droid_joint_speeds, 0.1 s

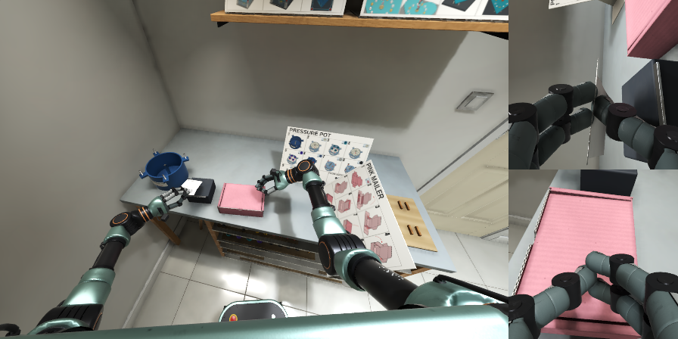R joints 29 0 62 53 -83 -4, 595 -52 936, 12 80 -59, 99 -5 13, 0, tips 0 -6 145, 12 3 146, -12 3 146. L joints 6 27 66 119 -60 -99, 570 279 952, 64 -76 -12, -14 3 -99, 0, tips 0 7 145, 12 -5 146, -12 -6 146. Torso joints 821. Base. Head -3 48. Camera 132 -3 1581, 67 -3 -74, -5 -100 0

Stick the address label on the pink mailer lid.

[-0.01, 0.00, 0.02, 0.00, 0.00, 0.01, 1.00, 0.000, 0.000, 0.000, 0.000, 0.000, 0.000, 0.000, 0.000, 0.000, -0.03, 0.02, 0.06, 0.01, 0.02, 0.03, 1.00, 0.000, 0.000, 0.000, 0.000, 0.000, 0.000, 0.000, 0.000, 0.000, 0.000, 0.000, 0.000, 0.00, 0.00, 0.00]
